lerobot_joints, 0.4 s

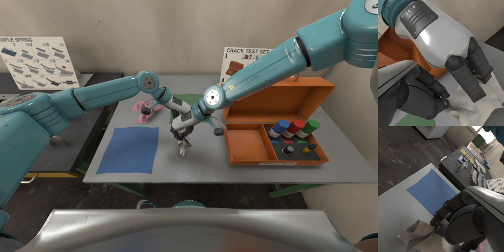R joints 117 10 -138 106 -25 9 122, 388 26 959, 0 3 -100, 0 100 3, 0, tips 12 49 121, 24 54 125, 3 59 125. L joints 77 29 -83 89 100 -57 -37, 454 26 959, -7 -3 -100, -1 100 -3, 0, tips 15 -46 122, 21 -55 125, 4 -54 125. Torso joints 353. Base. Head 0 54. Camera 126 0 1399, 58 0 -81, 0 -100 0
{"right_j1.pos": 117.3, "right_j2.pos": 10.5, "right_j3.pos": -137.8, "right_j4.pos": 105.7, "right_j5.pos": -24.7, "right_j6.pos": 8.9, "right_j7.pos": 121.7, "right_grip.pos": 0, "right_thumb_x.pos": 12.3, "right_thumb_y.pos": 49.4, "right_thumb_z.pos": 120.7, "right_index_x.pos": 23.9, "right_index_y.pos": 54.0, "right_index_z.pos": 124.6, "right_middle_x.pos": 3.0, "right_middle_y.pos": 58.8, "right_middle_z.pos": 125.4, "left_j1.pos": 77.1, "left_j2.pos": 29.2, "left_j3.pos": -83.3, "left_j4.pos": 89.4, "left_j5.pos": 99.9, "left_j6.pos": -56.8, "left_j7.pos": -37.1, "left_grip.pos": 0, "left_thumb_x.pos": 14.7, "left_thumb_y.pos": -45.6, "left_thumb_z.pos": 122.2, "left_index_x.pos": 21.3, "left_index_y.pos": -55.2, "left_index_z.pos": 125.1, "left_middle_x.pos": 4.5, "left_middle_y.pos": -54.5, "left_middle_z.pos": 124.7, "t1.pos": 352.8, "forward.pos": 0.0, "left.pos": 0.0, "turn_left.pos": 0.0, "pan.pos": 0.1, "tilt.pos": 54.3}

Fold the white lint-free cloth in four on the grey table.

{"right_j1.pos": 113.3, "right_j2.pos": 12.6, "right_j3.pos": -139.2, "right_j4.pos": 105.3, "right_j5.pos": -26.5, "right_j6.pos": 7.4, "right_j7.pos": 118.7, "right_grip.pos": 0, "right_thumb_x.pos": 19.1, "right_thumb_y.pos": 70.1, "right_thumb_z.pos": 109.6, "right_index_x.pos": 19.3, "right_index_y.pos": 37.0, "right_index_z.pos": 116.4, "right_middle_x.pos": 4.7, "right_middle_y.pos": 48.0, "right_middle_z.pos": 120.4, "left_j1.pos": 75.3, "left_j2.pos": 25.8, "left_j3.pos": -85.4, "left_j4.pos": 85.5, "left_j5.pos": 99.2, "left_j6.pos": -54.1, "left_j7.pos": -39.1, "left_grip.pos": 0, "left_thumb_x.pos": 18.7, "left_thumb_y.pos": -70.4, "left_thumb_z.pos": 109.1, "left_index_x.pos": 19.6, "left_index_y.pos": -35.3, "left_index_z.pos": 115.7, "left_middle_x.pos": 5.0, "left_middle_y.pos": -45.7, "left_middle_z.pos": 120.0, "t1.pos": 352.6, "forward.pos": 0.0, "left.pos": 0.0, "turn_left.pos": 0.0, "pan.pos": 0.1, "tilt.pos": 54.3}
